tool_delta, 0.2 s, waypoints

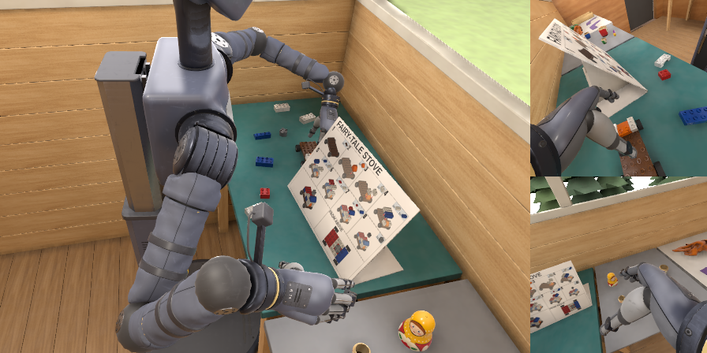R 117 580 393, 24 71 66, 94 0 -34, 96, tips 15 -12 123, 21 106 124, 4 106 125, -13 107 122, -28 104 102. L 218 839 1116, -28 96 -6, -17 1 99, 96, tips 15 12 123, 23 -105 124, 7 -106 125, -10 -40 66, -21 -39 60. Base. Camera 1723, 3 67 74, 100 -5 0

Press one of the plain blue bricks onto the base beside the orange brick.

R500501500501501500500t500500500 L452536474511513470483t500486502i500510501m500512500r500500500l500500499 B500500501
